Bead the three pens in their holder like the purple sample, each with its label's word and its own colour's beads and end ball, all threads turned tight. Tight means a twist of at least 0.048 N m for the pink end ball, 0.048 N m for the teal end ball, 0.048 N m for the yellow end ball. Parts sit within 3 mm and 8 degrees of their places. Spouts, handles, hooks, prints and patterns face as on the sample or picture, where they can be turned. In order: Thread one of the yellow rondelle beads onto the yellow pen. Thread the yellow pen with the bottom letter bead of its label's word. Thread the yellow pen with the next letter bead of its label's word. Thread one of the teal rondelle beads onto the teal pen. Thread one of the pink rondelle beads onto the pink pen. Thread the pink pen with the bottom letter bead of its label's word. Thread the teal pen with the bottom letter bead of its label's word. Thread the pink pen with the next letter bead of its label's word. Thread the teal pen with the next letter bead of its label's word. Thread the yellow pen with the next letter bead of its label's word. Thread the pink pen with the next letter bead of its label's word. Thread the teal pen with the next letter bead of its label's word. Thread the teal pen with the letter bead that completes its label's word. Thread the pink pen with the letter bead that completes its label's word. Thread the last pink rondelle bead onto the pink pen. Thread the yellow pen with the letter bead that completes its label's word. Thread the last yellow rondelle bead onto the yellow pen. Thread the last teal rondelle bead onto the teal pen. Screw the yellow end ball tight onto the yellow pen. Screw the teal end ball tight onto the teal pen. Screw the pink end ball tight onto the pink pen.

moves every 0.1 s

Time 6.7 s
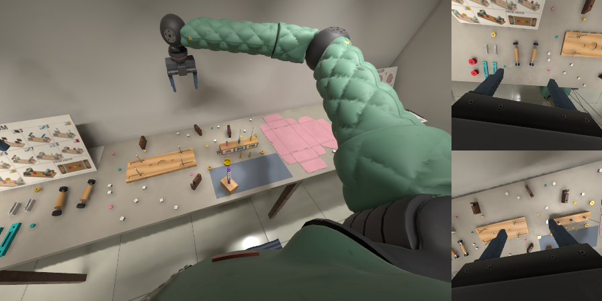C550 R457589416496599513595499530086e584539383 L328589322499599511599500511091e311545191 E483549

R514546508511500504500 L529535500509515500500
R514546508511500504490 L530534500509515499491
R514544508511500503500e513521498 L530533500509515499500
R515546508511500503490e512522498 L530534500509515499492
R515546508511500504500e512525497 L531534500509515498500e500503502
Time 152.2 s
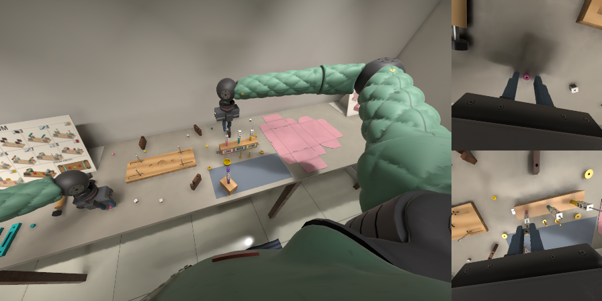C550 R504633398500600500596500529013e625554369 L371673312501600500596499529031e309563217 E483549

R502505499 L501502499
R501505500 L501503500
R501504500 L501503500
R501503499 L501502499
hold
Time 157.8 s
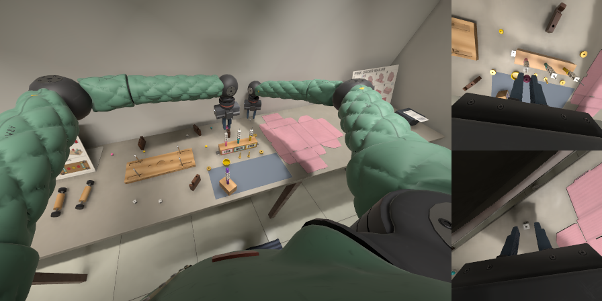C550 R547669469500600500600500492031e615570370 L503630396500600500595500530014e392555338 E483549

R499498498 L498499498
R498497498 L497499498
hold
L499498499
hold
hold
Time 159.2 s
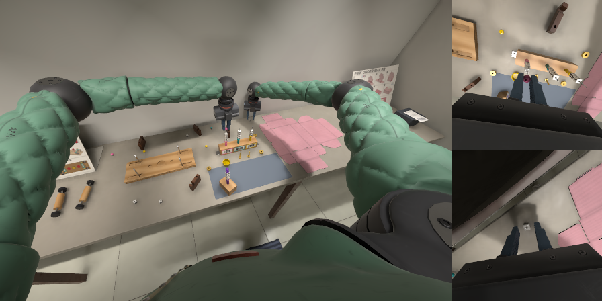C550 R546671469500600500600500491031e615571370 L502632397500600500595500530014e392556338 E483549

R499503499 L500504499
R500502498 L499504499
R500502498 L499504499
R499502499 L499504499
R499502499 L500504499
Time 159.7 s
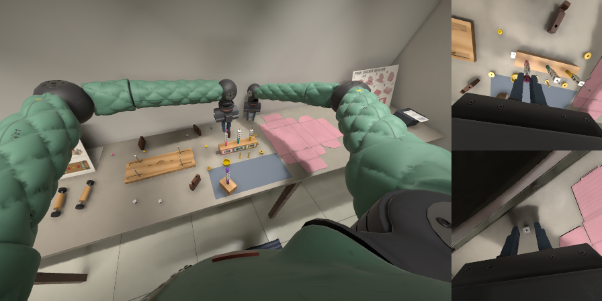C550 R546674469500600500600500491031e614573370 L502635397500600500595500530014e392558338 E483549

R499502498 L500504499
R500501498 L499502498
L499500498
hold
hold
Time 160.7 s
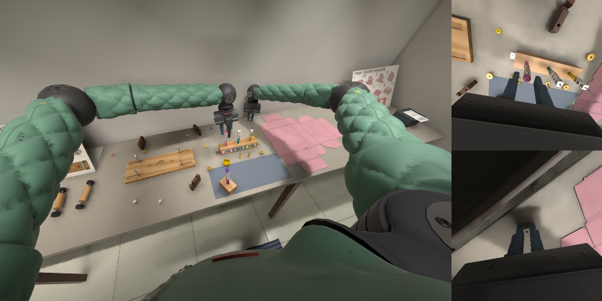C550 R546675469500600500600500491014e614573370 L502638397500600500595500530031e392560337 E483549

R500496498500500500495 L500497499e507499503
R500487498 L500488499e505497502
R499476499 L498478499e502493501
R499462499501499500500 L488473501
R500453497500498500500 L477478504
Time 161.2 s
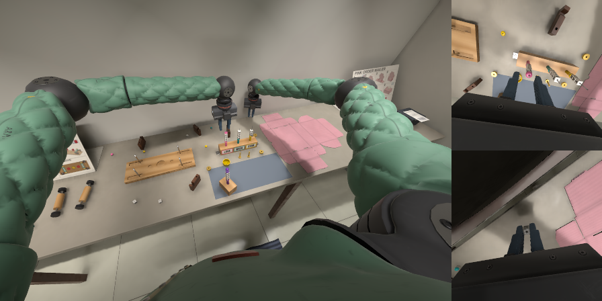C550 R546663469500600500600500492013e616569369 L499630397500600500595500530031e390555337 E483549

R499447491500497500500e505481500 L467497507
R496450482500495500500e508479498 L460521509500501500500
R496460468500494500500 L457533510
R494470456499493500500 L458534510
R494479450499492500500 L464540507e490525493
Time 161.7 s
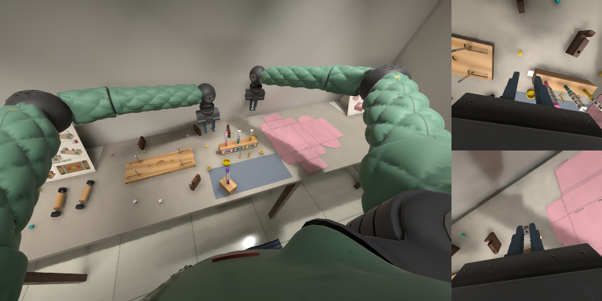C550 R544642454500600501600500503013e629557364 L478644403500600500596500530031e378561331 E483549

R493480448499492500500 L472544506e497526496
R494482447499492500500 L484546503500501500500e503529498
R493481447499491500500 L493546500e508531500
R493482448499491500500 L498537499e511526502
R492483449500491500500 L500524499e511518503
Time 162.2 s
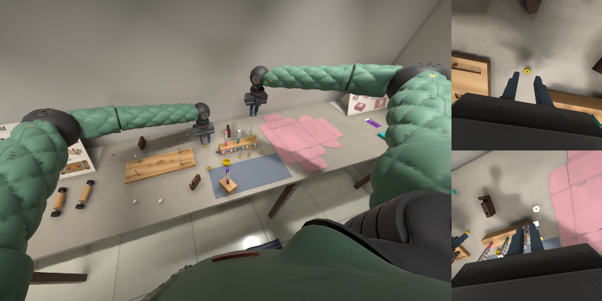C550 R541633426500600501598500519013e642553355 L472667405500600499596500529031e377573329 E483549

R492482450500491500500 L500511499
R493484453499492500500
R495493465499494500500 L499498499
R497501479499496500500
R498503490
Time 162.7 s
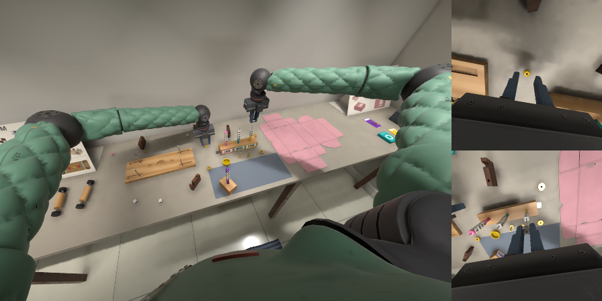C550 R538628408500600500595500531013e649552350 L472669405500600500596500529031e377575330 E483549

hold
hold
R499498498
hold
hold
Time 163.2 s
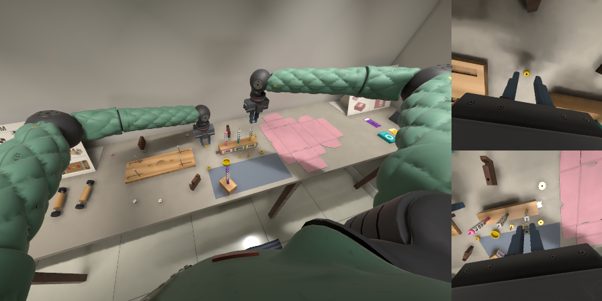C550 R538629408500600500595500530013e649552349 L472669405500600500596500529031e377575329 E483549

hold
hold
R499499498
hold
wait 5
R499499499 L499500499
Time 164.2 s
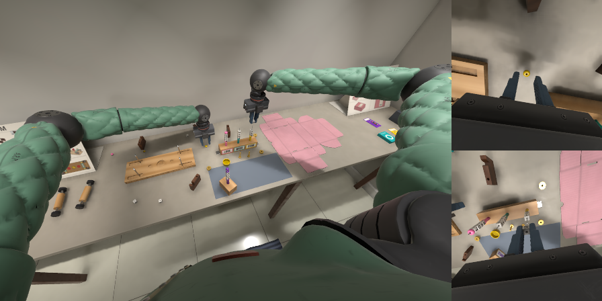C550 R538629408500600500595500530013e649552349 L472669405500600500596500529031e377575329 E483549

R499501499500501500500 L499502499
R499503499 L499503499
R500504499 L499503499
R500504499501501500500 L500503499
R499504499 L500503499
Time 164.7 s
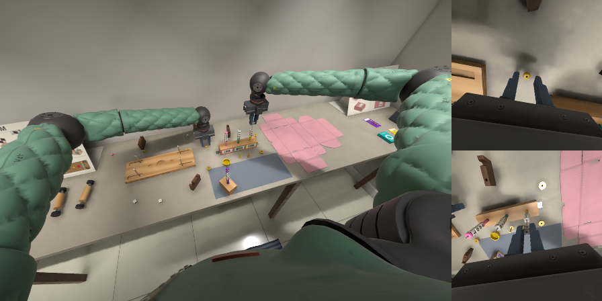C550 R538632408500600500596500529013e649553349 L472672405500600500596500529031e378576329 E483549

R499504498e493500506 L499503499
R499504499 L499502499
R499503499 L499502499
R500504499 L500503499
R500504499 L500503499
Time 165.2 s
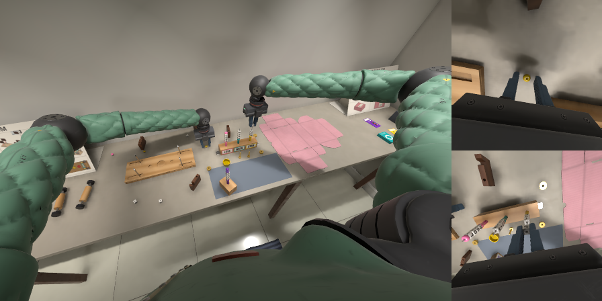C550 R538635408500600500596500529013e648554350 L472674405500600500596500529031e378578329 E483549

R500503499 L500502499
R499501498
L499499499
hold
hold
R500506499 L500499498500500500478
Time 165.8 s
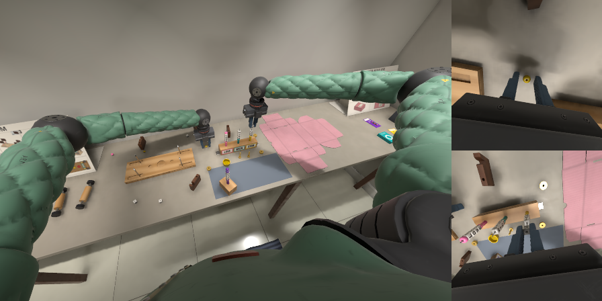C550 R538636408500600500596500529013e648554350 L472675405500600500596500529031e378579329 E483549

R500513499
R499513499
R499508499500500500518
R500504499 L499498499
hold
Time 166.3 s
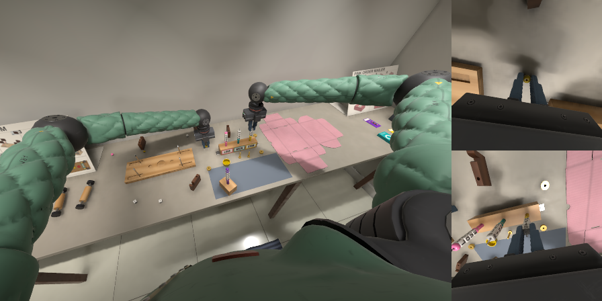C550 R538642408500600500596500529021e647556350 L472675405500600499596500529015e378579329 E483549

hold
L500497499
L500489499501500500494
R499497499 L499478499
R499489498 L499465499e500485503
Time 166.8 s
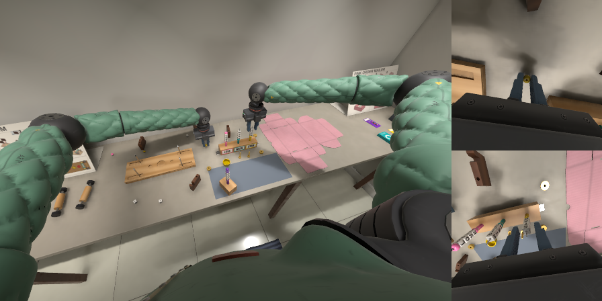C550 R538642408499600500596500529031e647556350 L472671405500600500596500529015e377576329 E483549

R499479498 L499454499e500479504
R501467499 L500449498e499478503
R504459502 L500446498e498477502
R515466510500502499500 L501448498e501478503
R528478519500503499500 L505449499499499500500e506480505
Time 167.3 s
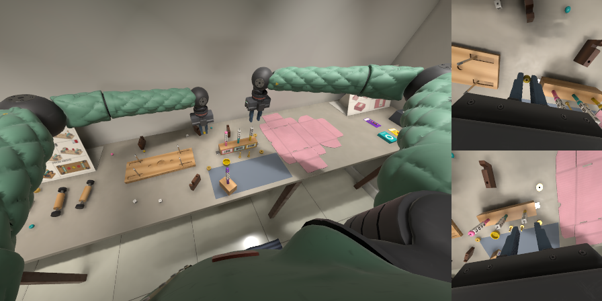C550 R542626410500600500596500528031e651551348 L472643405500600501596500529015e374561329 E483549

R537490525500503500500 L516454500e514481509
R540499527500503500500e507501493 L528461501
R542502527500503500500 L540474500
R540501527500503500500 L548485501
R538503525500503500500 L550496500
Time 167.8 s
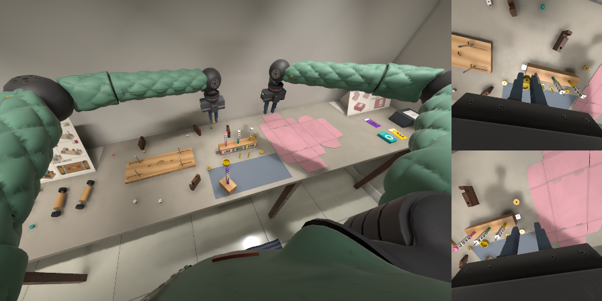C550 R563625425500600500598501522031e657551341 L489627406500600500595500530015e385553335 E483549

R534501523501503499500 L551498501e548506520
R525499517501502499500e497501503 L549499501e547505517
R517498511e496498505 L551498500e549506516
R508498505501501500500 L551497500e550507514
L551499500e553508513
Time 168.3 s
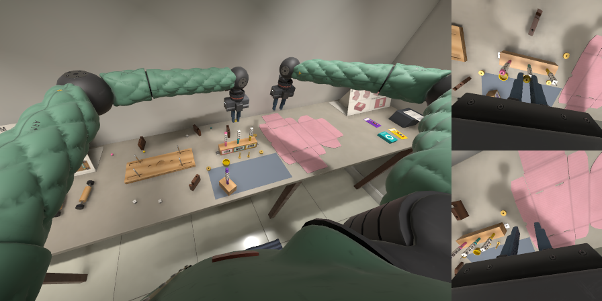C550 R575626434500600500598500519031e659551339 L517626407500600499596500530015e408554344 E483549

L548497501501499500500
L544499500
L530505499
L515507499
L504504499
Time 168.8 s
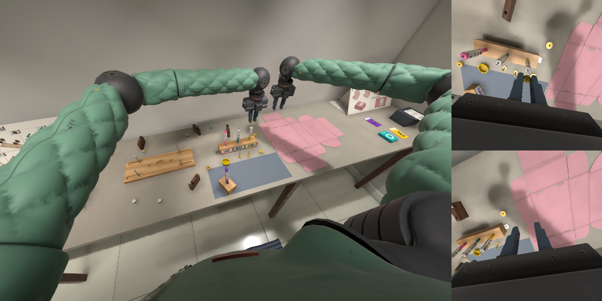C550 R575626434500600500598500518031e658551339 L536628408499600500595500530015e425556347 E483549

L501501499
hold
hold
hold
hold
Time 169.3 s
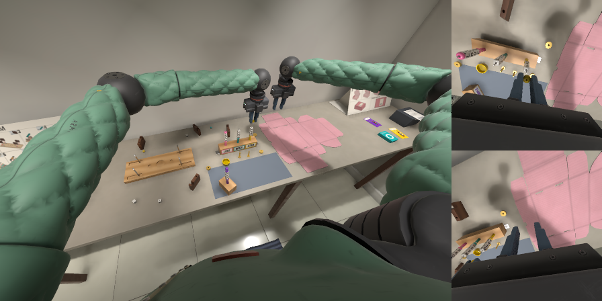C550 R575626434500600500598500518031e658551339 L537629408500600500595500530015e427556347 E483549

hold
R499498499
hold
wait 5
L499499498
L499501498
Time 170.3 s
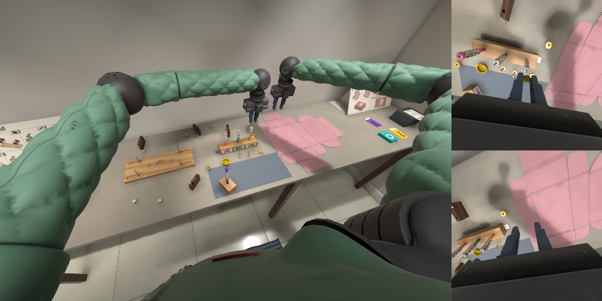C550 R575626434500600500598500518031e658551339 L537629408500600500595500530015e426556347 E483549

L499504499
L499504499
L499504498
L499504498
L499504498e510506501
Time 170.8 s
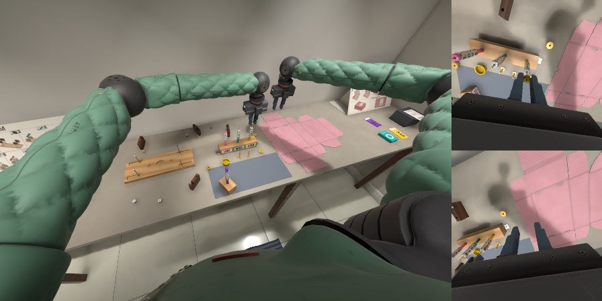C550 R575626434500600500598500518031e658551339 L537632408500600500595500530015e426558347 E483549

L499504499e508505500
L500503499
L500504499
L500503499
L499503498
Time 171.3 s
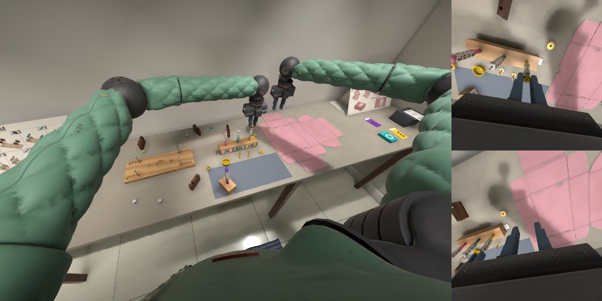C550 R575626434500600500598500518031e658551339 L537635408500600500595500530015e427559347 E483549

hold
hold
hold
L500502499
L500506499500500500516
L499505499
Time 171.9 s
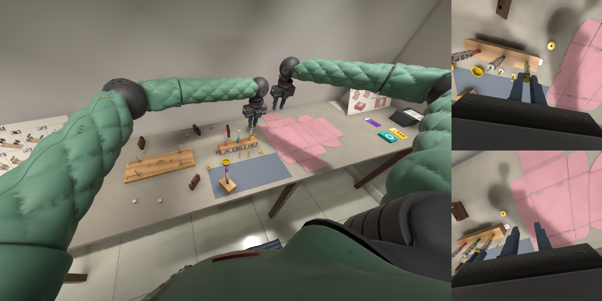C550 R575626434500600500598500518031e658551339 L537637408500600500595500530015e427561347 E483549

hold
hold
hold
L500498498
L500496498
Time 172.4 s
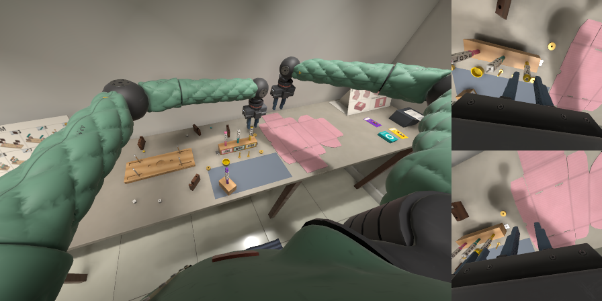C550 R575626434500600500598500518031e658551339 L537638408500600500595500530031e427561347 E483549

L500488498
R498498498 L498478498
R489499497 L491467495e496487500
R477500494500499500500 L481463490e484483498
R463501491500498500500 L467476483e472489496
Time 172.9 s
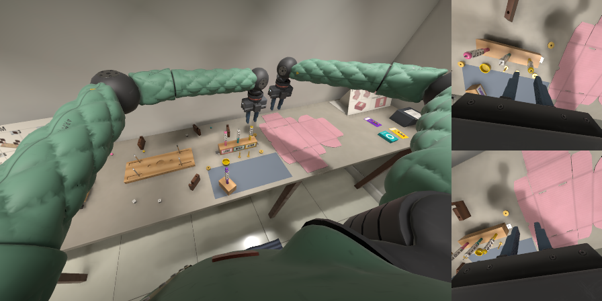C550 R570627433500600500598500519031e656551341 L533626406500600500595500530031e421554346 E483549

R452502489500497500500 L455491478e459498492
R447504488500497499500e483502518 L450502475e455505490
R446504488500497500500 L451504475e457504488
R446505488499497500500 L452505475e457505486
R447503489500497500500 L452504475e457504484
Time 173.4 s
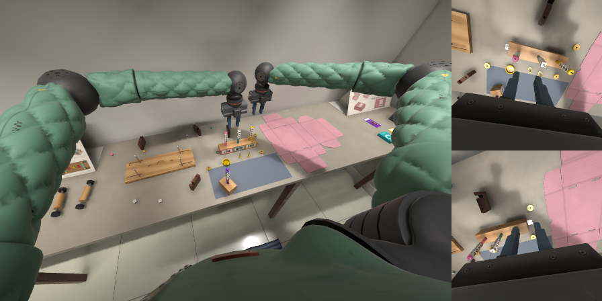C550 R544630427500600500597500524031e644551353 L509626394500600501595500530031e395552339 E483549

R446504487500497500500 L451505474e456507481
R446503487500497500500 L452502475e458506480
R446504487500497500500 L451503475e458503478
R446505488500497500500e476508516 L451505475e459504476
R446504488500497501500e457508524 L452504476e461504474
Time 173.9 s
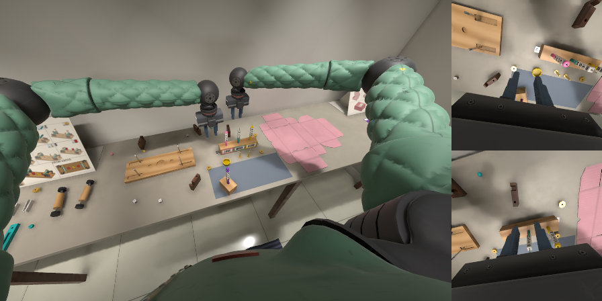C550 R515633421500600500595500530031e626552366 L482628380500600501595500530031e370552326 E483549

R445503488500497500500 L452503475e461504472
R446504488500497500500 L452503475e460504471
R447504488500498500500 L452504475e463504468
R446504488500498500500 L451503475e462502465
R447504488500497500500 L452504475e464503464
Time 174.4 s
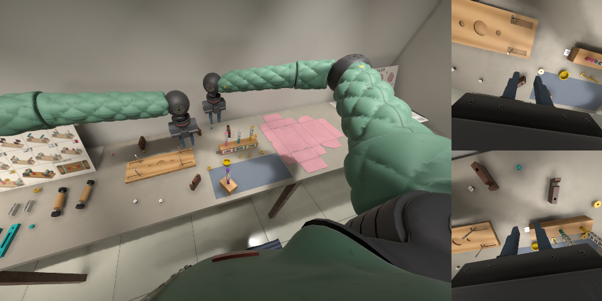C550 R485636416500600500594500535031e603554377 L456631367500600501595500530031e347552308 E483549

R446505488500497500500 L451504475
R447504488500497500500 L453503476
R447504488 L452503476e470503459
R446504487501498501500 L451504475500501500500e470501456
R446504488501497501500 L452504474
